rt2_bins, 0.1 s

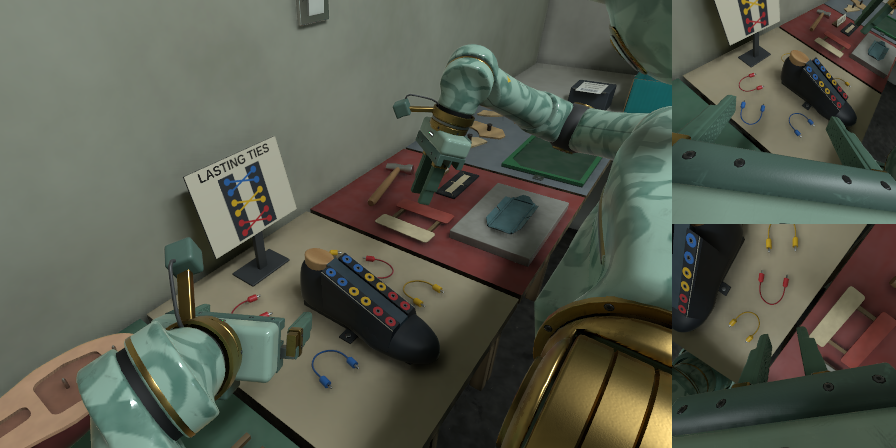R 461 -192 152, 19 23 -95, 75 -67 -2, 32. L 437 225 187, 44 -72 -53, -85 -52 0, 110. Base. Camera 127 432 549, 55 -63 -55, -77 -64 -3

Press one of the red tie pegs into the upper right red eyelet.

0 136 136 118 121 133 113 181 128 128 128 128 128 128 0 128 128 128
